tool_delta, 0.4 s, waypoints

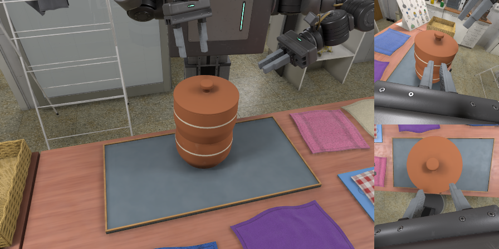R 15 352 675, 16 94 -31, -88 0 -47, 53. L 209 400 673, -87 37 -31, -34 0 94, 14. Base. Camera 1572, 0 67 74, 100 0 0

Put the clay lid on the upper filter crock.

R490499494501499500500 L500499500501501500500 B500500501
